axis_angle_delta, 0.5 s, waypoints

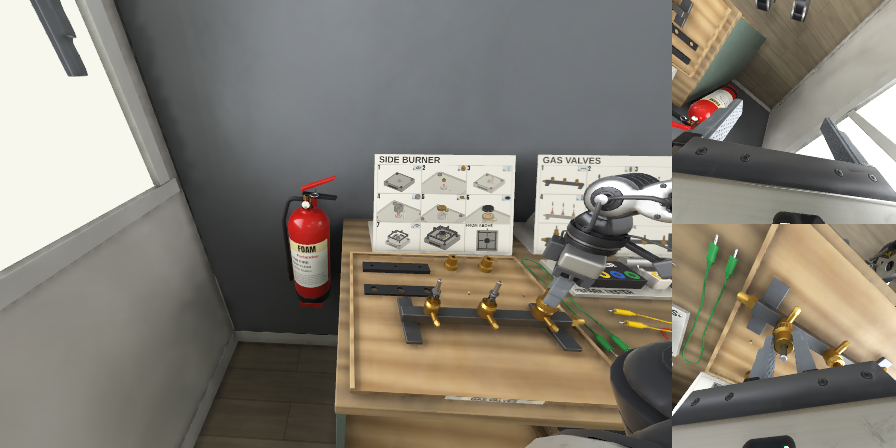R 196 -561 109, 0 0 -100, -26 96 0, 24. L 455 100 477, 0 0 -100, 0 100 0, 110. Base. Head -29 32. Camera 119 -43 464, 75 -41 -52, -48 -88 0

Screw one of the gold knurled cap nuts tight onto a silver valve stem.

right position: 0.0 0.1 0.0; rotation: 0.00 0.00 -1.00 8.2; gripper: 3.5
left position: 0.0 0.0 0.0
base: 0.0 0.0 0.0
